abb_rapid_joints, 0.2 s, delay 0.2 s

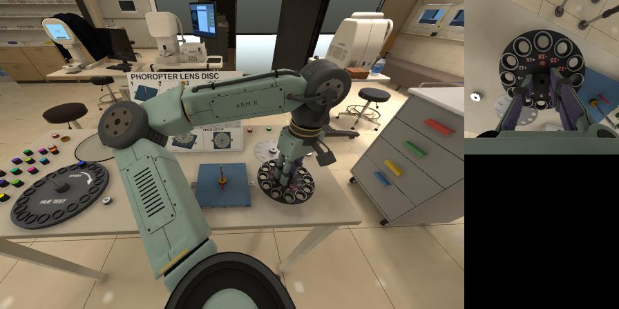R joints -39 109 61 125 -122 -101 -117, 515 -167 91, 0 -1 -100, -40 92 -1, 30. Torso joints 551. Base. Camera 238 -3 435, 72 -2 -69, -3 -100 0
MoveAbsJ [-38.8,108.6,61.5,124.7,-121.7,-100.5,-117.3], vmax, fine, tool0;
g_MoveTo 29.7;
Set_torso [550.7];
Set_base [0.0,0.0,0.0];

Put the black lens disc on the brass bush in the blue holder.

MoveAbsJ [-52.2,108.3,54.5,122.7,-126.1,-107.3,-95.9], vmax, fine, tool0;
g_MoveTo 20.2;
Set_base [-0.1,0.2,0.0];
